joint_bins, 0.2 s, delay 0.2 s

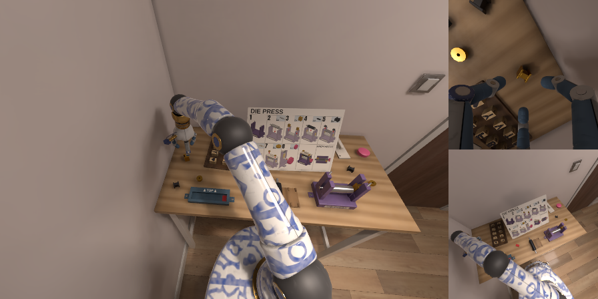R joints -30 57 12 57 -7 63 15, 565 379 97, 2 9 -100, 91 42 6, 61, tips 0 -38 147, 33 20 147, -33 19 147. Torso joints 583. Base. Camera 17 158 744, 65 4 -76, 7 -100 0

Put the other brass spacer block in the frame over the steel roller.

127 129 127 126 127 129 128 108 128 128 128 128 128 128 128 128 128 128 128 128 128
